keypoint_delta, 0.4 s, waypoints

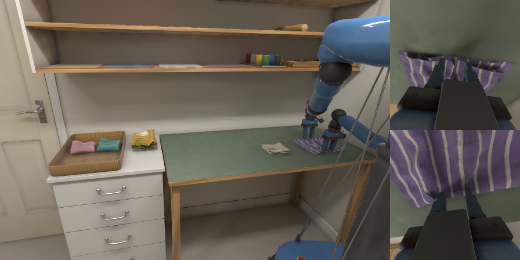R 845 593 1252, -2 100 7, 98 0 20, 44. L 810 591 1439, 2 99 -12, 98 1 19, 42. Base. Camera 620, 1 36 93, 100 -2 0

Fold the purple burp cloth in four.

R500501498500501502500501502 L501502499 B500500500
